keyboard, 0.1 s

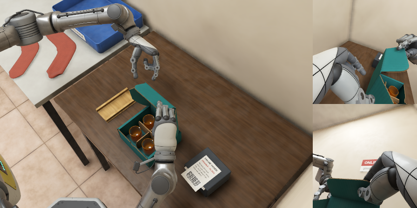R -46 763 526, -6 15 99, 18 -97 16, 0, tips 17 40 133, 18 59 135, 7 49 67, -11 46 60. L -101 802 690, -14 69 -71, -98 0 20, 32, tips 13 -17 134, 16 -84 135, 7 -47 80, -11 -43 71. Base. Camera 1022, -6 82 57, 100 7 0

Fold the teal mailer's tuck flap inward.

R> d1 r1 s8 z9 thumb 0 -5 0 index 0 7 0 middle 0 0 2 ring 0 -1 3
